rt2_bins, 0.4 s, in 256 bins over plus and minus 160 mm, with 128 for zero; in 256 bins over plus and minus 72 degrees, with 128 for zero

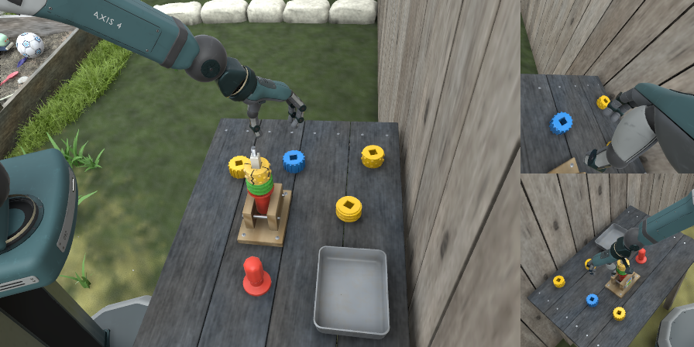R 593 106 970, 1 0 -100, 99 16 1, 63, tips 15 8 124, 21 86 125, 4 86 126. Camera 481 -560 1533, 7 69 -72, 97 -22 -12

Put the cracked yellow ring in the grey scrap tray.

0 88 77 158 128 128 116 88 128 128 128 128 128 128 128 128 128
